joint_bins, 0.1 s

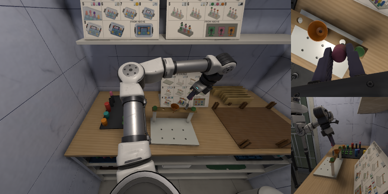R joints -14 112 85 97 83 102 60, 695 -266 274, 26 20 -95, 61 -79 0, 24. Torso joints 639. Base. Camera 255 0 640, 76 -1 -65, -1 -100 0

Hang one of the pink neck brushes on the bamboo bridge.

128 128 128 128 128 128 128 36 128 128 128 128
